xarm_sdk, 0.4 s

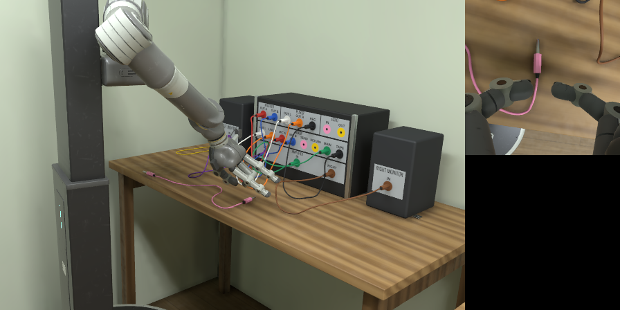R 362 -188 74, 51 10 -86, 37 -92 11, 22, tips 0 -24 158, 30 124 157, 0 21 160, -30 124 157. Camera -419 -1528 599, 47 84 -27, 88 -48 3
arm.set_servo_cartesian([361.8, -188.1, 73.8, 172.6, -30.3, 25.6])
arm.set_gripper_position(121)
arm.move_thumb(0.0, -23.8, 158.0)
arm.move_index(30.3, 124.4, 157.1)
arm.move_middle(0.0, 21.2, 159.6)
arm.move_ring(-30.3, 124.4, 157.3)

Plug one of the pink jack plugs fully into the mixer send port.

arm.set_servo_cartesian([356.0, -188.1, 67.6, 172.8, -29.3, 23.0])
arm.set_gripper_position(122)
arm.move_thumb(0.0, -23.9, 158.0)
arm.move_index(30.3, 125.1, 157.3)
arm.move_middle(0.0, 21.5, 159.7)
arm.move_ring(-30.3, 124.7, 157.1)
